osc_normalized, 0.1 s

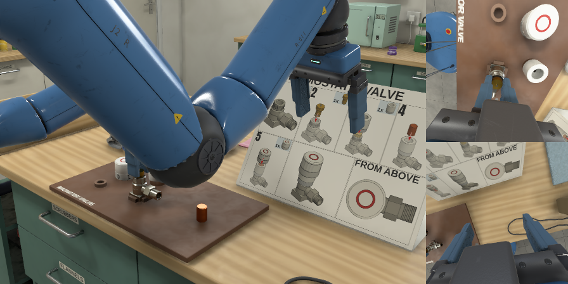R 634 -184 269, 28 2 -96, 1 -100 -2, 94. L 508 192 85, 0 0 -100, 99 13 1, 20. Camera -15 -596 503, 64 68 -36, 73 -68 1

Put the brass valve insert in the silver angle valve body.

[0.000, 0.000, 0.000, 0.000, 0.000, 0.000, -1.00, 0.000, 0.000, 0.000, -0.001, -0.001, -0.334, 1.00]
